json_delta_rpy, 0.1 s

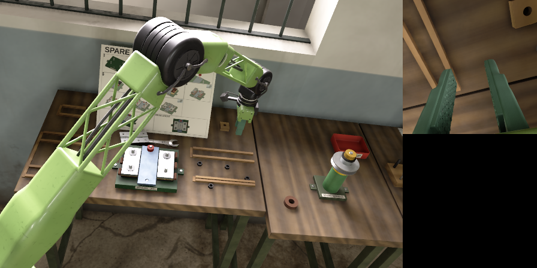R 966 -35 77, -1 0 -100, 76 65 -1, 34. Base. Camera 17 -529 1003, 60 42 -68, 67 -73 15

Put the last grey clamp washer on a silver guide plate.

{"arm": {"position": {"x": 22.0, "y": 5.7, "z": 0.7}}}
